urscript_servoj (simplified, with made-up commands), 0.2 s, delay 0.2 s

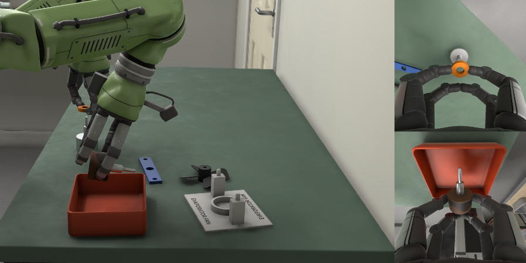R joints -42 37 49 9 128 155 -120, 410 177 948, -40 -7 -91, 17 -99 0, 38, tips 18 -27 146, 18 28 146, -18 6 146, -18 -4 146. L joints 48 -29 85 61 123 144 24, 343 493 935, 6 8 -100, -63 78 2, 22, tips 18 19 131, 18 -20 131, -18 -5 130, -18 6 130. Torso joints 708. Base. Camera 614 -730 1306, -4 95 -32, 100 5 3
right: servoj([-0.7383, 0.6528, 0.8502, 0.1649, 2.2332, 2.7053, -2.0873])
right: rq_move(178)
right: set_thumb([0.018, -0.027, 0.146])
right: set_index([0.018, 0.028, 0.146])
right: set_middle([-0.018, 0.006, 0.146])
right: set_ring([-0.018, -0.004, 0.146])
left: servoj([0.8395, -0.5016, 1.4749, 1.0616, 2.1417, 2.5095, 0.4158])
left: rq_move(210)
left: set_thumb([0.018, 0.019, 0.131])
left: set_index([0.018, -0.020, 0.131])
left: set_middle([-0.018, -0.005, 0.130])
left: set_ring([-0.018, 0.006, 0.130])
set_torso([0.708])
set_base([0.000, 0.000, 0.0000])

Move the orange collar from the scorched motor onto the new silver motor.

right: servoj([-0.7325, 0.6704, 0.6896, 0.2736, 2.3007, 2.6188, -2.0289])
right: rq_move(208)
right: set_thumb([0.018, -0.004, 0.137])
right: set_index([0.018, -0.006, 0.132])
right: set_middle([-0.018, -0.023, 0.127])
right: set_ring([-0.018, 0.026, 0.125])
left: servoj([0.8346, -0.4826, 1.3499, 1.1256, 2.2100, 2.4128, 0.5002])
left: rq_move(239)
left: set_thumb([0.018, 0.010, 0.126])
left: set_index([0.018, -0.006, 0.124])
left: set_middle([-0.018, 0.006, 0.123])
left: set_ring([-0.018, -0.005, 0.123])
